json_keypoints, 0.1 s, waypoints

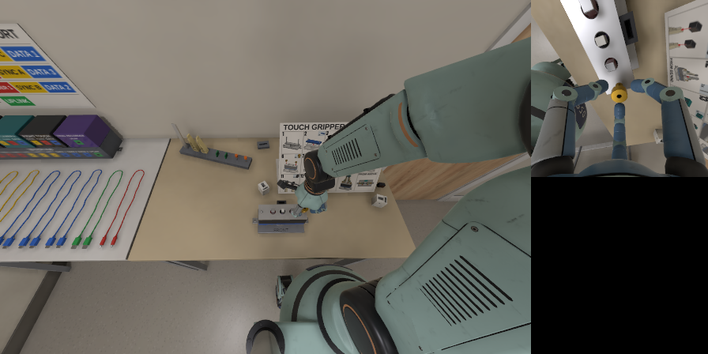R 272 76 131, 0 0 -100, 68 -74 0, 38, tips 0 -27 146, 24 13 146, -23 14 146. Base. Head 0 58. Camera 37 210 705, 53 0 -85, 0 -100 0
{"arm": {"points": [272.6, 76.3, 251.1, 252.5, 97.3, 131.1, 291.7, 54.5, 131.1], "thumb": [0.0, -26.8, 146.4], "index": [23.6, 13.4, 146.4], "middle": [-23.3, 13.9, 145.9]}, "base": [0.0, 0.0, 0.000], "head": [-0.002, 1.012]}

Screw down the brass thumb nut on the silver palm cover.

{"arm": {"points": [273.2, 75.0, 251.4, 243.9, 79.5, 131.6, 301.6, 71.3, 131.3], "thumb": [0.0, -26.8, 146.5], "index": [23.7, 13.5, 146.3], "middle": [-23.9, 14.5, 146.0]}, "base": [0.0, 0.2, -0.001], "head": [0.006, 1.008]}
